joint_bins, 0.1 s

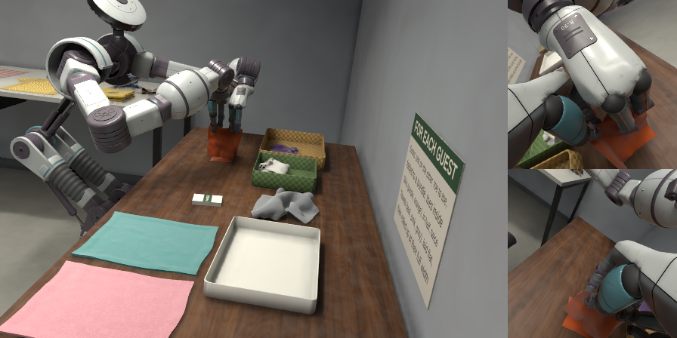R joints 102 53 -54 114 105 -82 -35, 625 -143 928, 0 -1 -100, -5 100 -1, 0, tips 21 47 154, 30 65 154, 5 63 155. L joints 113 21 -66 96 90 -74 -16, 704 -142 930, 0 0 -100, -5 100 0, 0, tips 22 -45 154, 30 -64 155, 6 -64 155. Torso joints 292. Base. Camera 994 -1915 1402, -11 94 -33, 99 14 9

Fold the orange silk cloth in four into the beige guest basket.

131 125 129 126 129 126 132 0 128 128 128 128 128 128 128 128 128 130 127 130 125 132 125 124 0 128 128 128 128 128 128 128 128 128 128 128 128 128
